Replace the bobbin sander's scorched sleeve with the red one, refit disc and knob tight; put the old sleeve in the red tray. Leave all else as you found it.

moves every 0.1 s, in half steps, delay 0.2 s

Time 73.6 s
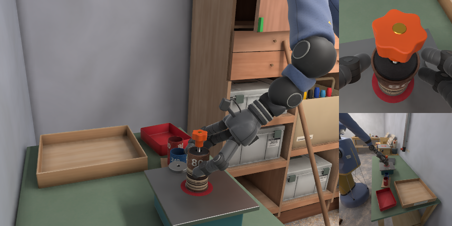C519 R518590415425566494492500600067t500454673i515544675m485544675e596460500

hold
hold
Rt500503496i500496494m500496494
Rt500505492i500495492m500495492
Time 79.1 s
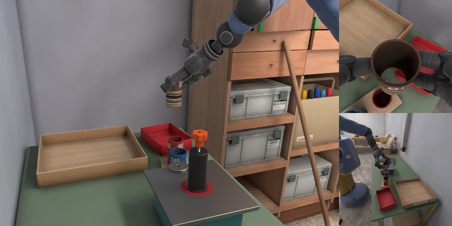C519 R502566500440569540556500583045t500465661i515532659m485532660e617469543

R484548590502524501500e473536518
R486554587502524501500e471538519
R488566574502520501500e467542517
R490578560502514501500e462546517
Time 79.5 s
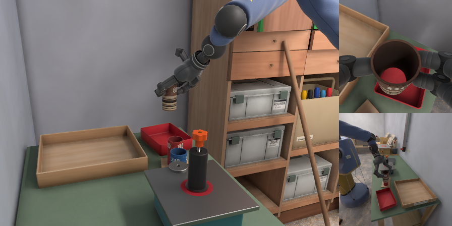C519 R498576521449569551570500572045t500465661i515532659m485532660e613475547

R495586538502508501500e461560525
R499586520e462562526
R501568507
R501540503
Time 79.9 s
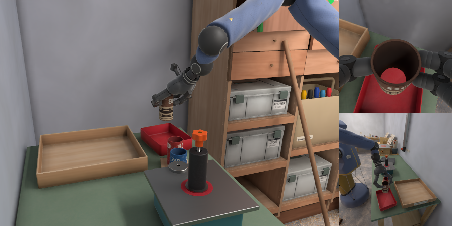C519 R496593534455569556577499563045t500465661i515532659m485532660e606484550

R503516499
hold
R502496496
hold
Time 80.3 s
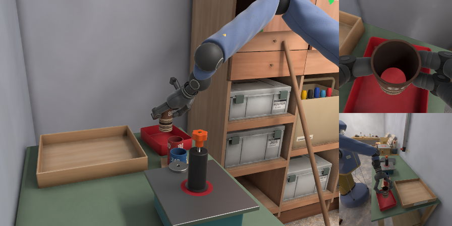C519 R495604536454569557578499563045t500465661i515532659m485532660e601490552

hold
Ri500487496m500484494
R503502499
R504510497
R502526496
R502544496
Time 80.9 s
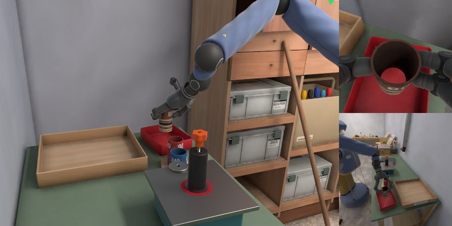C519 R495604536454569557577499563045t500465661i515532660m485532660e601491552

R503548499
R503534499
R504516497
R502504496
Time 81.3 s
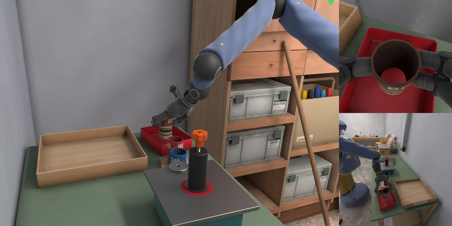C519 R495613536454569557577499563045t500465661i515532660m485532660e598495552

Re495502497
hold
hold
R503498499
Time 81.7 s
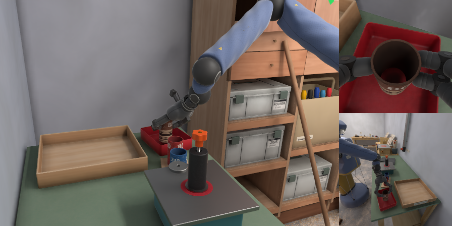C519 R495615536454569557577499563045t500465661i515532660m485532660e596496552

R503502499
R501506498
R501508498
R502508496
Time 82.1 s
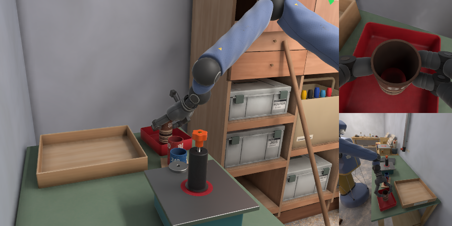C519 R496616536454569557577499563045t500465661i515532660m485532660e596496552

R504506497
R504506497
R503496499
hold
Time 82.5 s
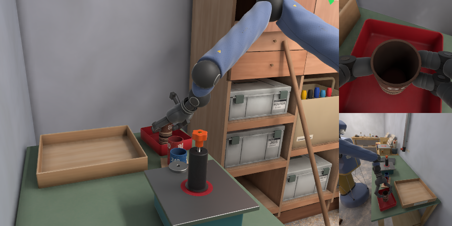C519 R495618536454569557577499563045t500465661i515532659m485532660e595497552

hold
hold
hold
hold
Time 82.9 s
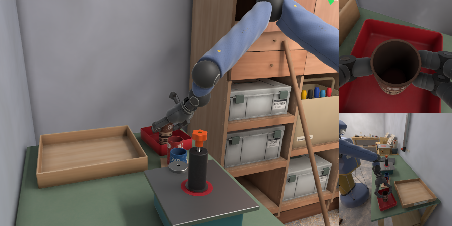C519 R496618536454569557577499563045t500465660i515532659m485532660e595497552

Rt500510496i500493498m500491497
R501496498t500501500i500499500m500499500
Rt500499501i500501500m500501500
Rt500498504i500503501m500503500
Rt500498505i500504503m500504502
Rt500493510i500508511m500509511
Rt500491512i500508513m500509513
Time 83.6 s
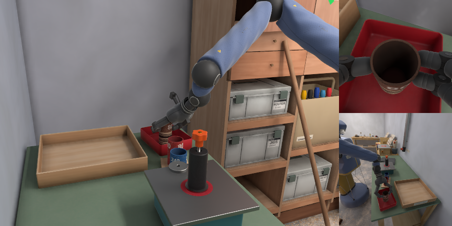C519 R495618536454569557577499563049t500462662i515534660m485533660e595497552

Rt500495507
Rt500498502i500503505m500502505
Rt500498500
Rt500500499
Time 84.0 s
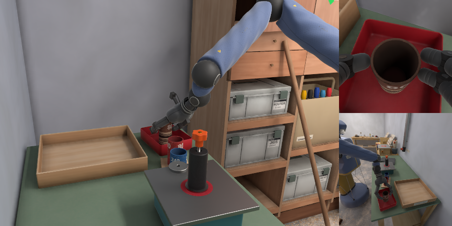C519 R495618536454569557577499563067t500453674i515543673m485544672e595497552

hold
Rt500502498
Rt500501499
hold
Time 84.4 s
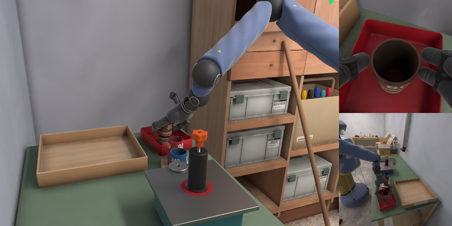C519 R495618536454569557577499563068t500453674i515544674m485544674e595497552

R502494496
hold
R503494499
R503490499
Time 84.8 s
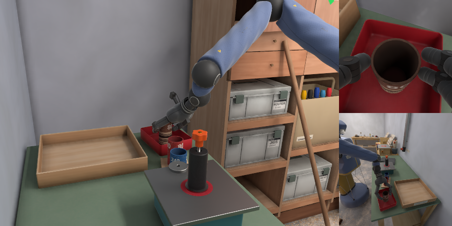C519 R495617536454569557577499563067t500454673i515544674m485544674e595497552

R501478498
R502458496
R502432496502502501500
R504414487501504503500e521462488
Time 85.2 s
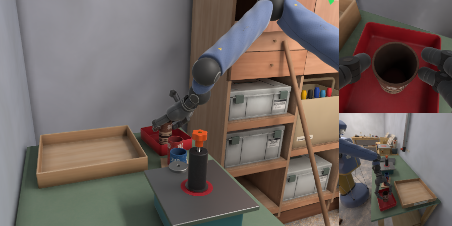C519 R495615536454569557577499563067t500454673i515544674m485544674e596496552

R506412465502508501500e507454468
R510424440502512501500e484454443
R512448417502516501500e459458417
R516470405504518500500e445456390
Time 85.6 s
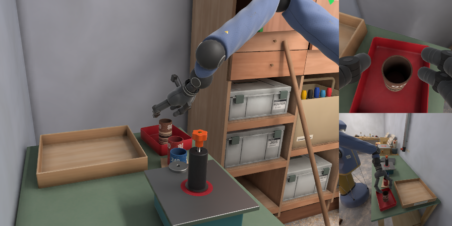C519 R496598531456568558580500560067t500454673i515544674m485544674e600488549

R517486403504520500500e442454370
R517496403504520502500e447456360
R519504400504522502500e448462353
R520512401503520499500e451474353
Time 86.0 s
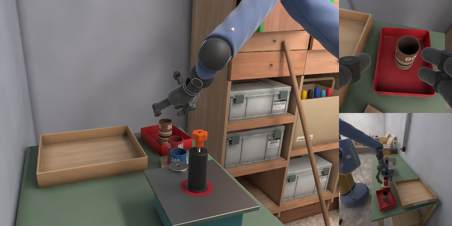C519 R500593512463566565587500549067t500454673i515544674m485544674e592477527

R517522408503520499500e459478348
R514526422502516501500e471484356
R510522445500512500500e483490391
R507512468e487500445
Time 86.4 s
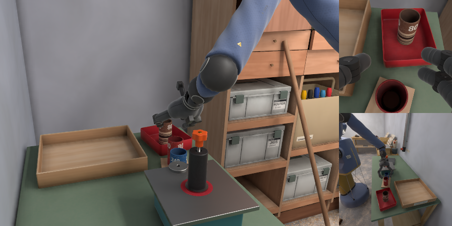C519 R504597493472564571593500536067t500454673i515544674m485544674e583470495

R504506487
R502500496500500500500
hold
R502496496
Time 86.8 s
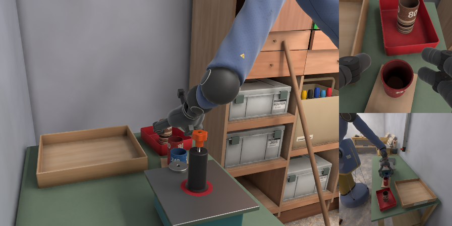C519 R505600487475564572594500533067t500454673i515544674m485544674e581468479

hold
Rt500502498i500498498m500499498
R504508500t500503500i500498500m500498500
R505524503t500501499i500499499m500500499
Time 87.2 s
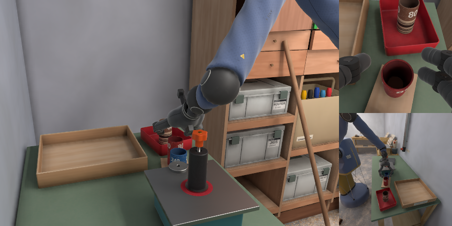C519 R505599487475564573594500533067t500454673i515544674m485544674e581468479

R507544504t500500499i500500499m500500499
R505560503
R504558500
R503544499
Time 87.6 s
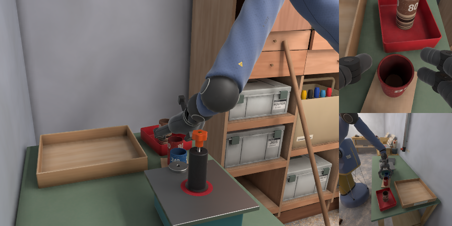C519 R506607488475564573594500533064t500456671i515543673m485543673e578471479

R504524497
hold
hold
hold
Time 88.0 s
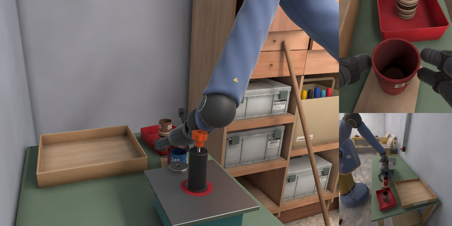C519 R506615488475564573594500533064t500456671i515543673m485543672e572477479

hold
hold
R498496499
hold
hold
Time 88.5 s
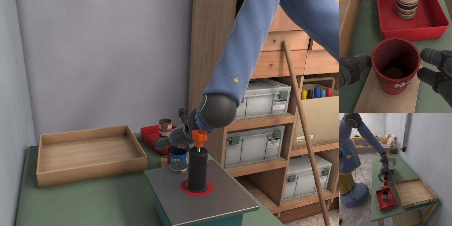C519 R506615488475564573594500533064t500456671i515543673m485543672e572477479

hold
Rt500503496i500495492m500495492
Rt500505492
Ri500496492m500496492
Ri500496493m500496493
Rt500501497i500495495m500495495
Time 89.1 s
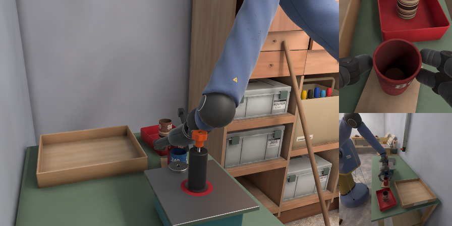C519 R505615488475564573594500533056t500459667i515538667m485538667e572477479

Rt500501498i500495497m500495497
Rt500502497i500496499m500496499
Rt500499503i500499500m500499500
Rt500503503i500498499m500497499
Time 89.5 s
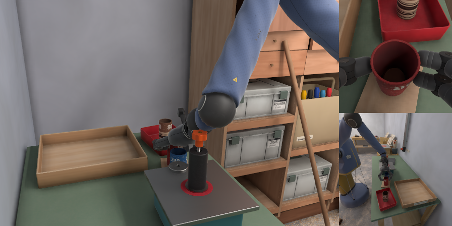C519 R505615488475564573594500533049t500462662i515533660m485533660e572477479

Rt500508501i500495498m500495498
Rt500511498i500494498m500494498
Ri500494498
Rt500510494i500492498m500492498
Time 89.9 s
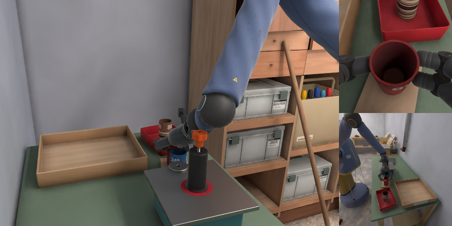C519 R505615488475564573594500533047t500462664i515532660m485532660e572477479

hold
hold
R503484499
R503468499
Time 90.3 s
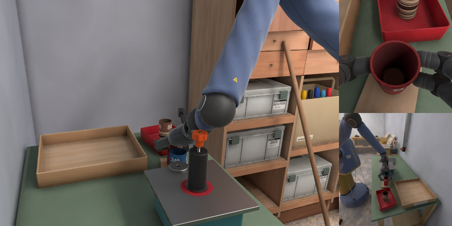C519 R505615488475564573594500533046t500463662i515531659m485532660e572477479

R502450496
R502438496
R502420496e544452493
R503402495500498500500e560438483
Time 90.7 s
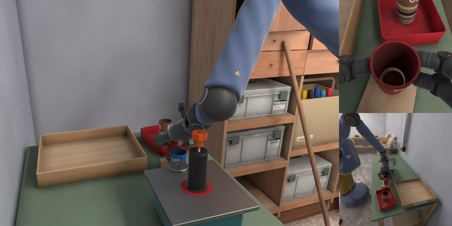C519 R505610488475564573594500533046t500463662i515531659m485532660e575474480

R505396476500490500500e569432483
R509402460500480500500e570438494
R511414447500470500500e570444503
R512426441500464500500
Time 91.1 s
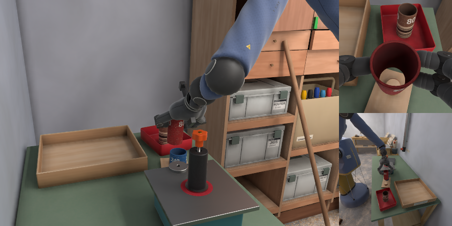C519 R506591486473564572593500536046t500463662i515531659m485532660e588461478

R513434437500464500500
R514442436500464500500e547474535
R512448436500464500500e543480544
R511452438500462500500
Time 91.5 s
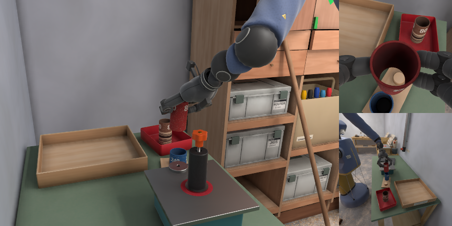C519 R508575474456564563582500557046t500463662i515531659m485532660e603450480

R512452436500462500500
R514452436500464500500
R513456433500464500500e528496556
R513460433498462499500e508514578
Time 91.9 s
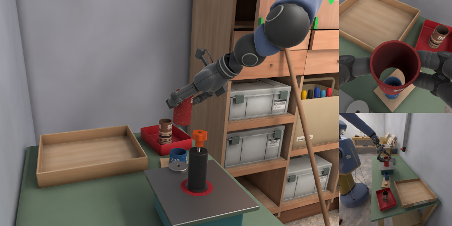C519 R510565460441564549563499577046t500463662i515531659m485532660e613445487

R511466434498462499500e497526586
R511472434500464500500e500520567
R513474428500462500500e499522560
R515476425500462500500e483534570
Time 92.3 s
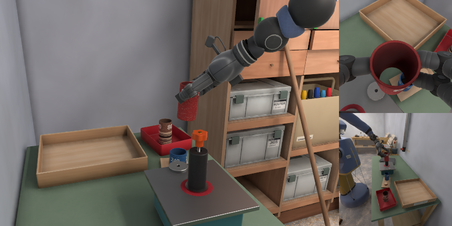C519 R512556446430564531540499591046t500463662i515531659m485532660e617446500

R514482427497462501500e480538568
R511488428497462501500
R513492428498464499500i500494499
R513496433498468499500
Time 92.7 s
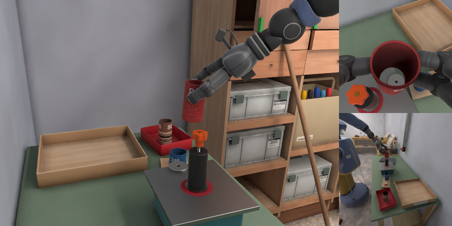C519 R515552431424564511514499599046t500463662i515531659m485532660e615451512

R510498449500476500500
R506500465500484500500e494512517
Re495510515
R504500493498496499500
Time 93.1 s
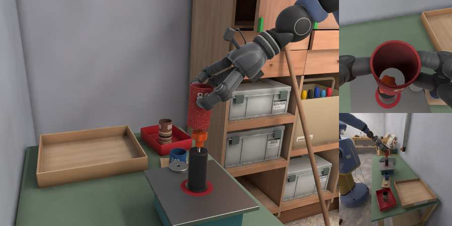C519 R517551417424564494492499600046t500463662i515531660m485532660e613454517

hold
R501498498
hold
R501500498502500496500
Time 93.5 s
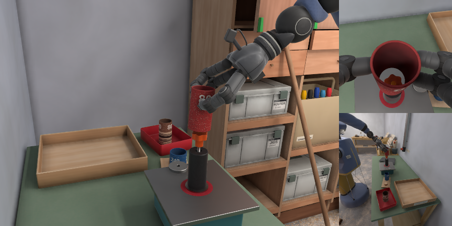C519 R517551415424565491488500599046t500463662i515531660m485532660e613455518

R502506501504500493500
R500522500504500493500e489504495
R500536500503500495500
R501544498
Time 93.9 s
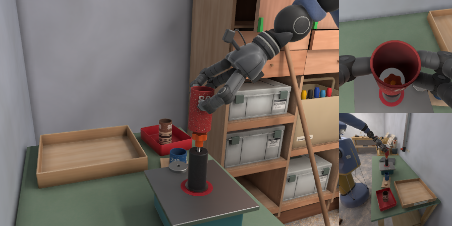C519 R517552415426567491488499599046t500463662i515531660m485532660e612456518

R503548499
R503542499
R504532497
R504524497
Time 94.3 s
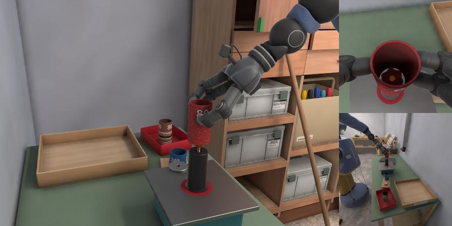C519 R517561416428569492488498599046t500463662i515531660m485532660e608458516

R502520496e487506494
R502516496
R504516497
R503512499501500498500
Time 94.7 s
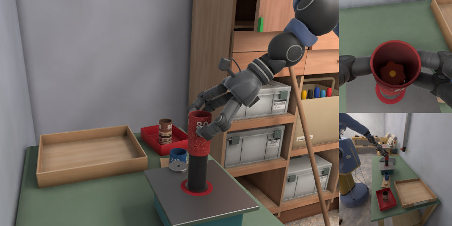C519 R517567416427568492488498599046t500463661i515531660m485532660e604459515

R500508500
hold
hold
Rt500507497i500495499m500494499
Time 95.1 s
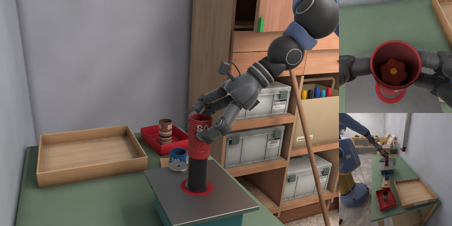C519 R517569415428569492488498599045t500463661i515531660m485532660e603460514

R501500498t500502499i500498500m500498500
Rt500500501i500501500m500501500
R501498498t500499503i500502500m500502500
R501494498502502496500t500497506i500504501m500503503
R501488498502506492500t500496507i500504503m500504505
R502478496500512482500t500494507i500507507m500506508
R504470496500516473500t500499501
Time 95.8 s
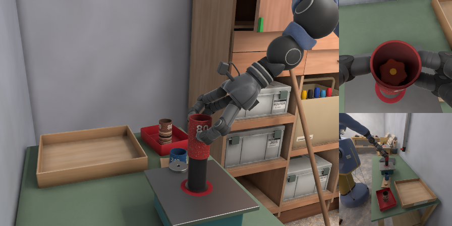C519 R517569416429570493488498599050t500461664i515533660m485534660e603459514

R504468496501518467500t500501498i500503504m500502503
R503472495499518466500t500499499
R502478496499520466500t500501498e489498472
R501482498497520465500e486500471
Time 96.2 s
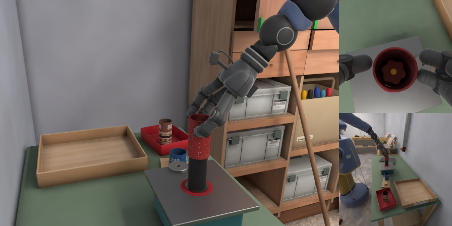C519 R517564416442581500498499600060t500458668i515540667m485540668e604457510

R502484496496520467500
R502484496495520466500
R502488496495518466500
R501488498494518468500
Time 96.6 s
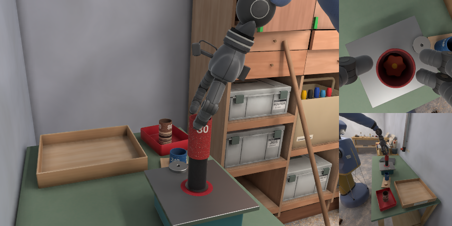C519 R518561415464593505513500599059t500459666i515540667m485540668e602457504

R501490498493518470500
R501492498492518471500e482506478
R502494496493514479500e496496476
R504494497496508487500
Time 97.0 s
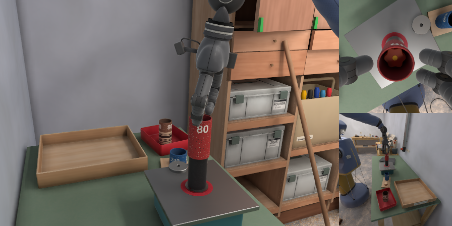C519 R519559415488599503526500597058t500459666i515540667m485540668e596460500

R503496499499504493500e497498492
hold
R502498496500500500500
hold
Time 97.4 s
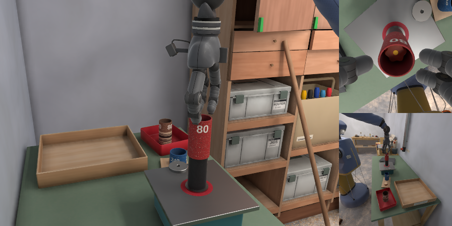C519 R519559415500600500533500594058t500459666i515540667m485540668e596458497

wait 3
R503498499
hold
R504498497
hold
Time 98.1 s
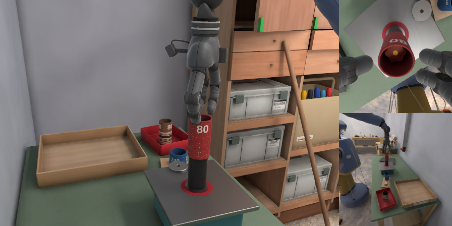C519 R519559415500600500533500594058t500459666i515540667m485540668e596458497

hold
R503498499500540500500t500506494i500494492m500495492
R503500499500582500500t500510492
R501500498500598500500i500495494m500495494e473526513
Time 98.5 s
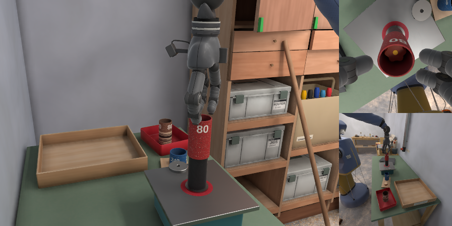C519 R519559415500600500536500593058t500459666i515540667m485540668e596458497

R502500496500600500500t500500497i500496498m500495498
R504498496502600501500i500496500m500495500
R504500497502598501500t500498500e476526508
R504500497500598500500t500501500m500498500
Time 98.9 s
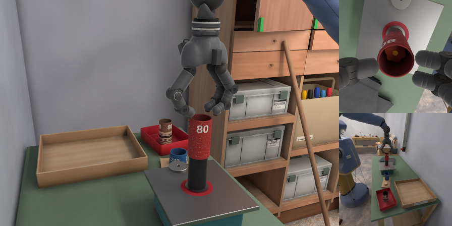C519 R519559415500600500589500546043t500467658i515533660m485533660e592463500

R504502497500592500500t500503500e479522510
R503508499501558498500e488510501
R502516496500522500500t500502500e497500496
R502528496e504496496
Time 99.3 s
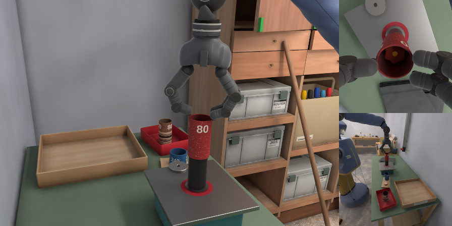C519 R519560416500600500598500480040t500467658i515530660m485530660e587468503

R501538498e505494494
R501552498t500500503e499498493
R501560498e487512500
R501566498e475526510
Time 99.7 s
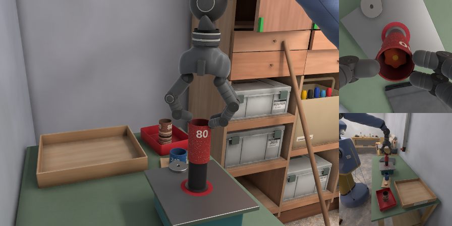C519 R519565415499600500597501476038t500469656i515530660m485530660e589466502

R503566499499498497500t500499504
R503558499
R503548499
R503530499t500498504m500499499
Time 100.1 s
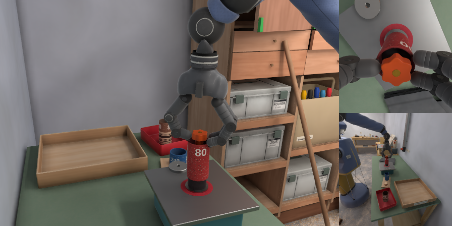C519 R519577415499600500597501476038t500470657i515531660m485531661e586469502

Rt500497504
Rt500497504
hold
Rt500496504m500499500
R503510499
